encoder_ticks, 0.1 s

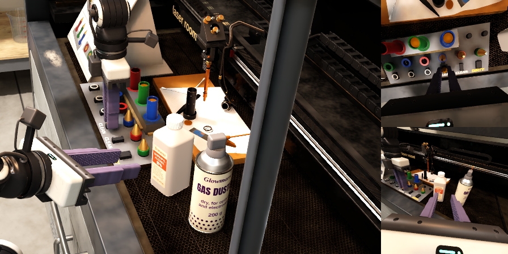R joints 87 66 -104 136 15 -27 -110, 472 -70 141, 64 67 -37, 72 -69 0, 41. L joints 97 52 -102 115 -89 82 -95, 411 219 30, 0 0 -100, 39 -92 0, 18. Torso joints 284. Base. Camera 559 -793 726, 2 82 -57, 100 3 8
3042,2797,864,3596,2217,1743,792,41,3148,2641,891,3356,1035,2985,970,18,284,0,0,2048

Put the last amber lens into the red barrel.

3042,2797,864,3596,2217,1743,793,41,3151,2641,893,3357,1038,2989,970,14,284,0,0,2048
